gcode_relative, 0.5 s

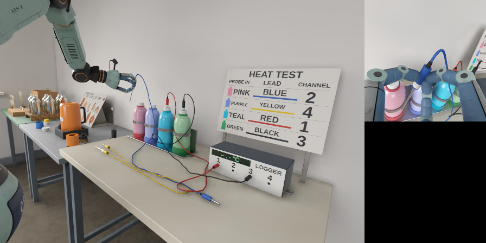R 554 417 321, 97 -14 -18, -19 -93 -31, 6, tips 0 -18 132, 8 5 133, -2 4 133. Base. Camera 97 -516 345, 63 75 -20, 77 -64 6

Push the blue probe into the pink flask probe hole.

G91 G1 X58.5 Y60.6 Z13.9 A-14.8 B-6.2 C16.1 S4.4
